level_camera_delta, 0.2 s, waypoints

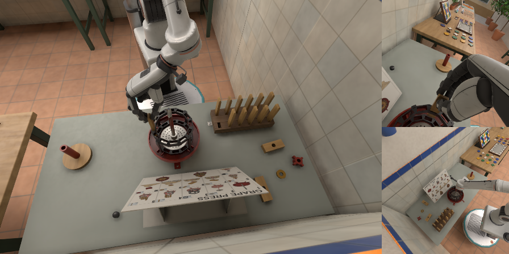R -154 551 347, -2 97 -25, -100 -4 -8, 5, tips 22 52 176, 33 79 178, 9 80 178, -14 61 79, -31 59 72. Base. Camera 806, 0 88 48, 100 0 0

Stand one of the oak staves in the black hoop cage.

R499539501500500500495t502525491i497487495m499488494r500500500l501500501 B500500500
